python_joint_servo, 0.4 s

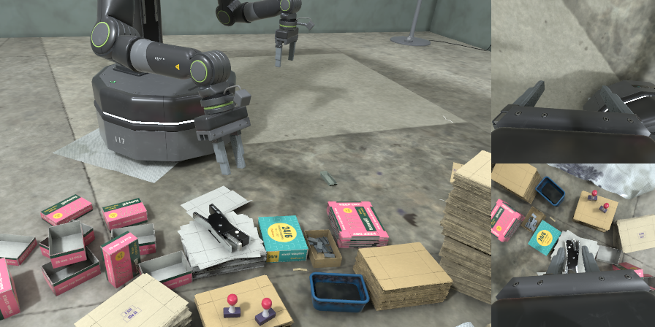R joints 17 30 74 25 -72 12, 565 -451 275, 35 -9 -93, -26 -97 0, 33. L joints -10 22 118 23 -106 8, 320 334 291, 0 0 -100, 0 -100 0, 110. Torso joints 259. Camera 927 -1059 696, -41 76 -51, 86 50 4
right.servo_j([0.294, 0.518, 1.294, 0.431, -1.252, 0.211])
right.gripper.move(0.033)
left.servo_j([-0.173, 0.388, 2.055, 0.402, -1.852, 0.143])
left.gripper.move(0.110)
torso.move(0.259)

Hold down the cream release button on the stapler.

right.servo_j([0.295, 0.523, 1.308, 0.432, -1.266, 0.217])
left.servo_j([-0.169, 0.393, 2.071, 0.408, -1.868, 0.152])
torso.move(0.216)
